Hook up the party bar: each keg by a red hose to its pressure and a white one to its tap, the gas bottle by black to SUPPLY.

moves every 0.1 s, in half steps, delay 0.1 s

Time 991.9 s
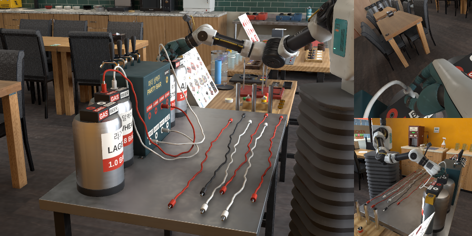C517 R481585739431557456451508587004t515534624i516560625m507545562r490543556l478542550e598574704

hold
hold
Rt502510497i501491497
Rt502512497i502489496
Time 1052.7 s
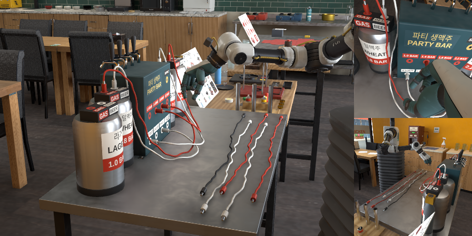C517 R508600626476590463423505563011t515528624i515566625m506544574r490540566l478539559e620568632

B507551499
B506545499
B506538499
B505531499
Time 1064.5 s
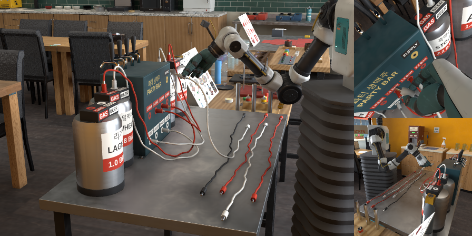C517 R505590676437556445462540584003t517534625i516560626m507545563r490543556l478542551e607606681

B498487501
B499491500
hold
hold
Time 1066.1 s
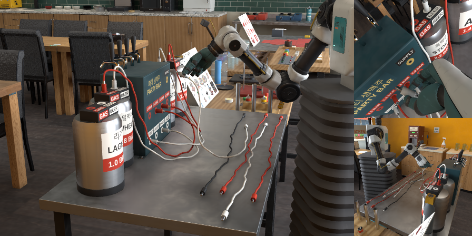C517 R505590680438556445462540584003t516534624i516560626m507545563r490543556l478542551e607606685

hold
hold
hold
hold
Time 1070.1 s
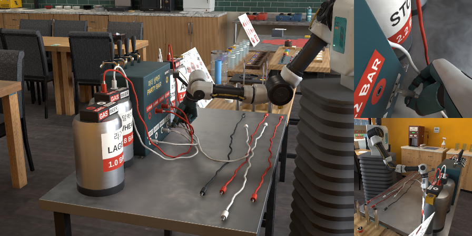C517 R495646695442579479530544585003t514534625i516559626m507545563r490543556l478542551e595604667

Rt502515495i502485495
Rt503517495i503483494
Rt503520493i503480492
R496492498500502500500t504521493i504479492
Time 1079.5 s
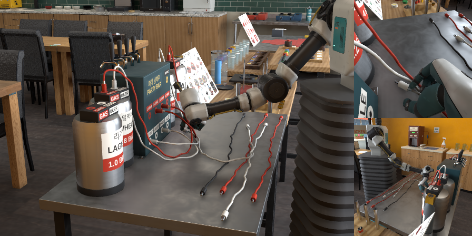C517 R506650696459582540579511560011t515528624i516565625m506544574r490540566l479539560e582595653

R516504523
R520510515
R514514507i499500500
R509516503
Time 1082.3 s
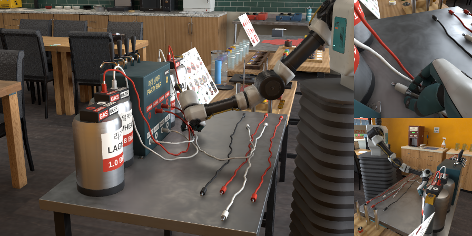C517 R508655705459582540579511560004t515533624i515561625m506543574r490540566l479539560e584597658

Rt500504500
Ri500499500
Rt500506498i500494498m500500499r500500499l500500499
Rt501512496i502487496m500500497r500500497l500500497
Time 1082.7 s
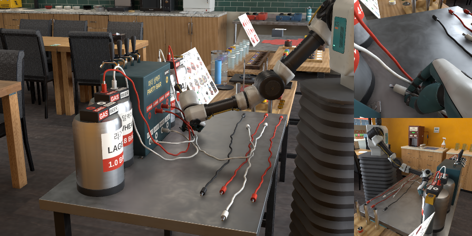C517 R508655705458582540579511560000t515536625i516557626m506543574r490540566l479539560e584597657

Rt501514495i502485495l501500497
Rt501509497i502491497m500500497r500500497
R501488494t500508498i501493498m500500497r500500497l501501498
R502478489m500500497l500500498
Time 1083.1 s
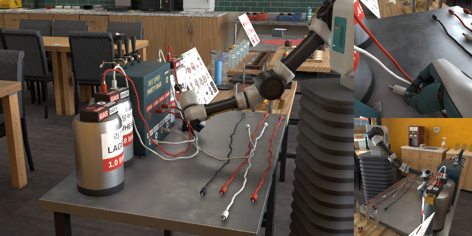C517 R508655705458582540579511560000t515537624i516555625m506543571r490540563l479539557e584597657

R499474484m500500497r500500497l500500498
R498476482m500500497r500500497l500500498
R497478481
R498482482m500500497r500501498l500501498
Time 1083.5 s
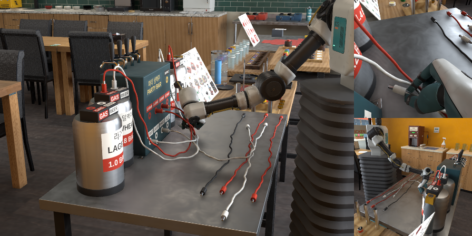C517 R507651702458582540579511560000t515536625i516555626m506544567r490540559l479540554e584597655

R497486488
R499492496
Ri501492497m500501499r500501499l500501499
hold
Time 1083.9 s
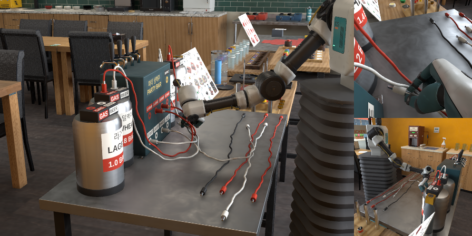C517 R507649700458582540579511560000t515536625i516555626m506544565r490541558l479541552e584597655

hold
R505494489498490501500t501510497r499501499
R507490478498478501500i502491497
R508490473498472501500m500500499
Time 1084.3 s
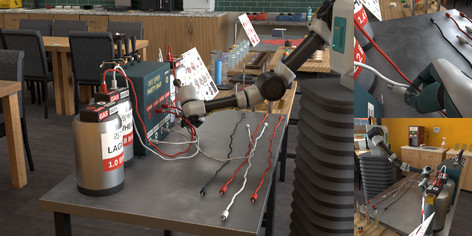C517 R507649699456582537576512564000t515537625i516556625m506545564r490542557l478541552e588600654

R507488474497470502500r500501499
R502490474497468502500i501491497l500500499
R499492477498468501500
R496494483498470501500
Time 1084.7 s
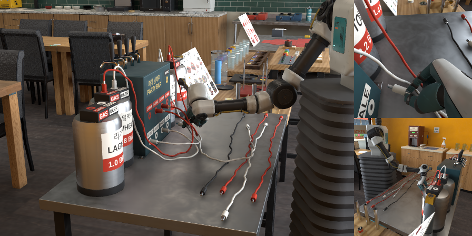C517 R507647693448582525560514579000t516537625i517555626m506545563r490543556l478542551e597606653

R494494487497470502500
R493494493498470504500
R493494497498470504500
R495496503497472502500
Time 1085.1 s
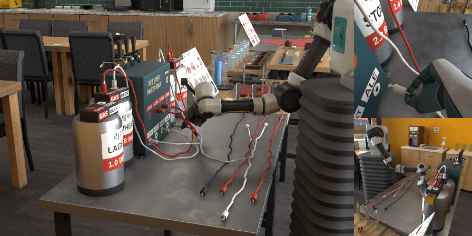C517 R505647690443581511540516590000t515537625i516555626m506545563r490543556l478542551e603609654

R496496508497476502500
R497496507498486501500
hold
hold
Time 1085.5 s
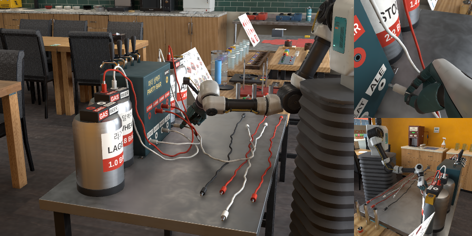C517 R504647691441581501527518595000t515537625i516555626m506545563r490543556l478542551e605610657

R496496498499494498500
R490496499501490497500
R488494503501492497500
R489496505499494498500
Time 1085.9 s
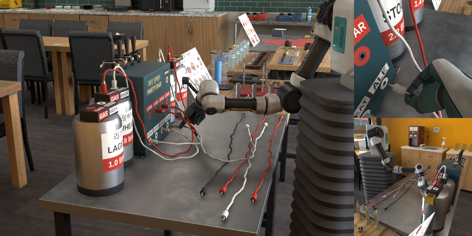C517 R503647691443582499523518596000t515537625i516555626m506545563r490543556l478542551e604609658

R489494502
R491496501
R493496500
R496496501
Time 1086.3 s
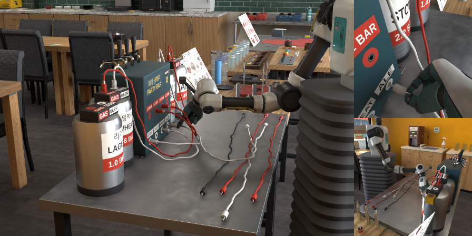C517 R500647692443582497521518596000t515537625i516555626m506545563r490543556l478542551e602608659

hold
Rt501512496i502489496
Rt501514495i502487495
Rt501515495i502485495
Rt502518493i503483493
R499496498501504502500t502519493i503482492
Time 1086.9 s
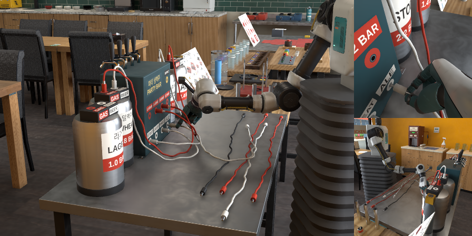C517 R500647692443582497521518596000t515537624i516555626m506545563r490543556l478542551e601608659

R499496498502510503500
R496496498502512506500
R493494497502512506500
R492494498502512506500
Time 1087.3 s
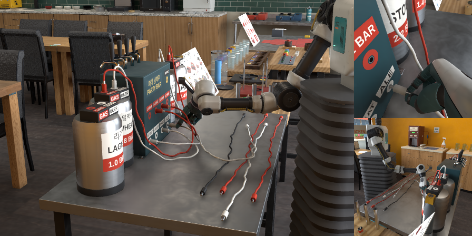C517 R499647692441581502528518594000t515538624i516555625m506545563r490543556l478542551e600608657

R492494498502512506500
R487494499502512506500
R484494498501510504500
R487494499502506503500
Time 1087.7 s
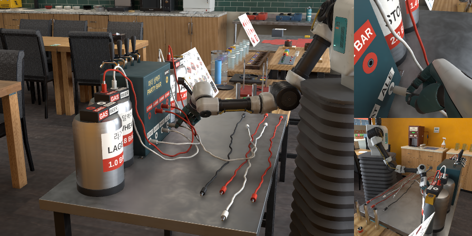C517 R498646692439579508536518592000t513538624i516556625m506545563r490543556l478542551e597606656

hold
hold
R489492502
R485492503
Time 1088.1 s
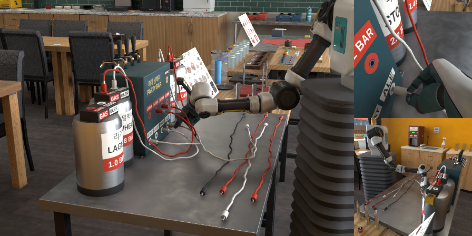C517 R498646692439579509537518591000t513538624i516556625m506545563r490543556l478542551e597606656

R481492503
R477490501
R474488501
R473488499
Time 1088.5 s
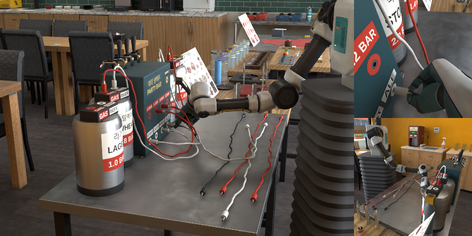C517 R497646693440579510537517591000t511540623i516557626m506545563r490543556l478542551e595605656

R474490501
hold
hold
hold
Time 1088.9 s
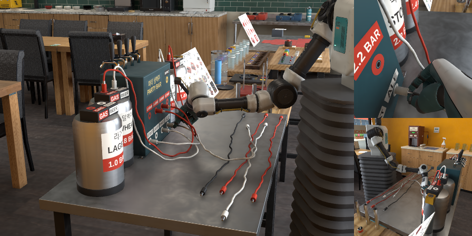C517 R496646693440579510537517591000t511540623i516557626m506545563r490543556l478542551e595605656

hold
R492494498
R502496496t505515495i503480493
R503496498t504509497i502486495m500500502r500499502l501499501
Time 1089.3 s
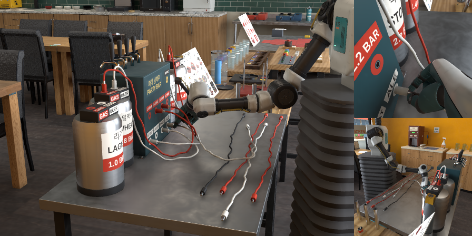C517 R496646693439579509537518591000t512540624i516557626m506545563r490543556l478542551e596605656

Rt504499499i501498498m500497504r500499504l501498505
Rt503492500i499506499m500499506r500497507
Rt503491501i499508500m500500505r500498507
R501494497t502491501i499507500m500500504r500499505l500500502
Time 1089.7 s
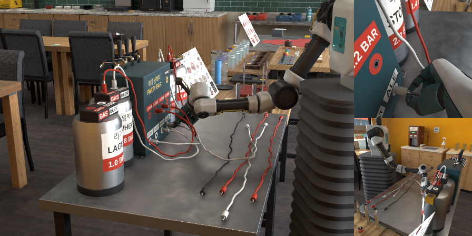C517 R496646693438578509536518591004t515533624i515561625m507543569r490540563l479539556e596606656

Rt500496500m500500502r500501503l500500502
Rt500499500i500501500m500500502r500500502
R503494498t500499500i500501500m500500502r500500501l500500502
R512478499t500499500m500500502
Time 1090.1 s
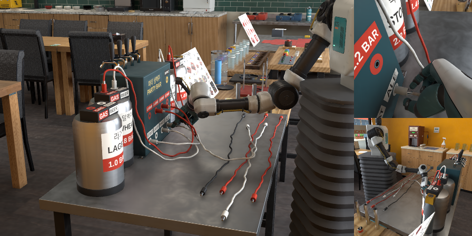C517 R496646693438578509536518591010t515529624i515565625m507543572r490540566l478539558e596606656

R522458497500498500500m500500502
R532432490505488497500l501500501
R539412483510478493500
R548400482515466490500
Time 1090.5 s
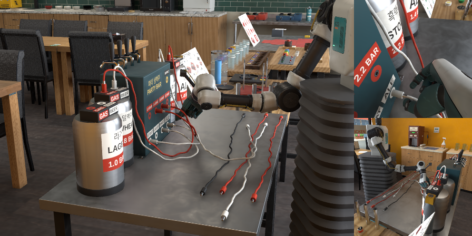C517 R503633691440579507529514595011t515528624i515566625m507543574r490540566l479539559e602609655

R557398488520458487500
R564406503528456484500
R569422516531458482500
R571442527534462479500
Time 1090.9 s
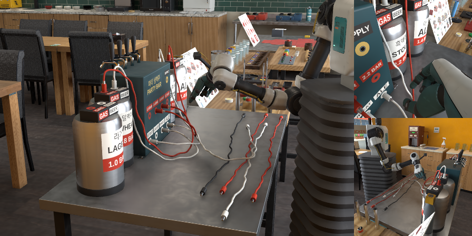C517 R516614691448585504498494600011t515528624i515566625m507543574r490540566l479539559e612613657

R572458531536464478500
R570474532537466475500
R569488528537468473500
R569502524536470471500
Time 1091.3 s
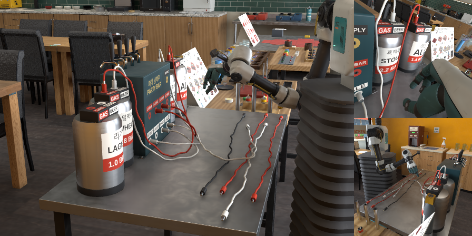C517 R532609699461591516470472591011t515528624i515566625m507543574r490540566l479539559e625615666

R568512522535472469500
R566520519533474466500
R564526517533474463500
R561532515531472464500
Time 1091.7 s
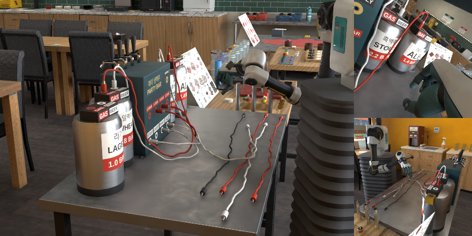C517 R547613704480592533445461574011t515528624i515566625m507543574r490540566l479539559e641615672

R558538514529472464500
R555544514529472464500
R554548512528472462500
R551550511525470462500
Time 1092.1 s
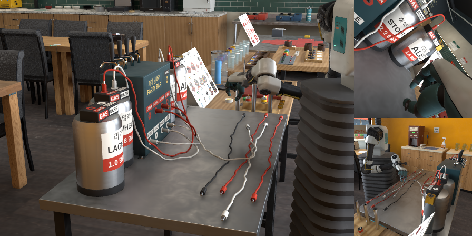C517 R560623708495587550421466551011t515528624i515566625m507543574r490540566l479539559e657612678

R548552511525468462500
R544556509523468463500
R543558507521468464500
R535554505519468468500
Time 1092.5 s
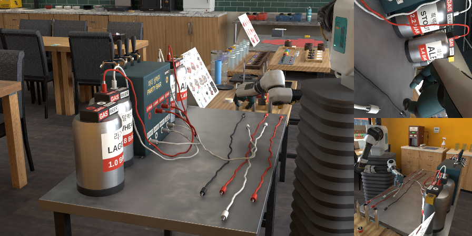C517 R570634711505576564405484526011t515528624i515566625m507543574r490540566l479539559e670606682

R528550505516468470500
R518540502510476479500
R509526499505484487500
R502512499503492493500
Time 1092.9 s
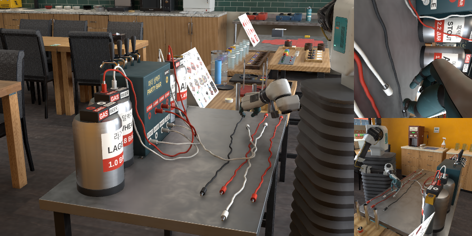C517 R575643712504570572400499507011t515528624i515566625m507543574r490540566l479539559e675603684

hold
hold
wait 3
R495498496
hold
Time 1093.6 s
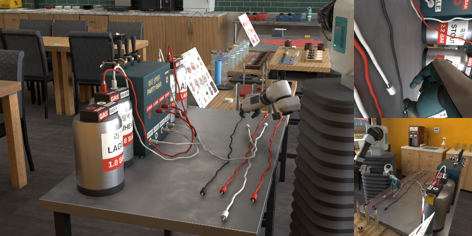C517 R575644712504569572400500506011t515528624i515566625m507543574r490540566l479539559e675603684

hold
hold
R498520501499500503500
R501540504499500506500
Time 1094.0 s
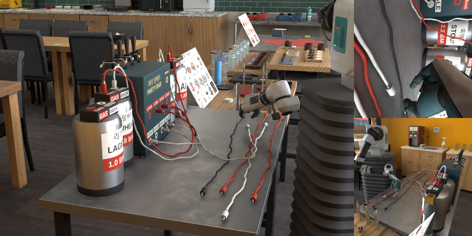C517 R574644712504569572400500506011t515528624i515566625m507543574r490540566l479539559e675603684

R501546504501500504500
R498538501
R499528498
R499520498
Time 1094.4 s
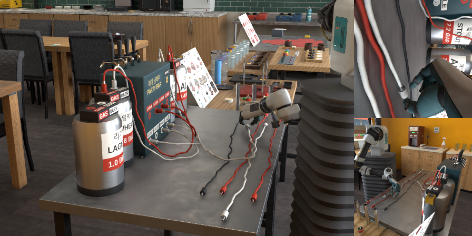C517 R574654713502569572400497506011t515528624i515566625m507543574r490540566l479539559e675604682

hold
R499502498
Rt500504500i500496500
hold
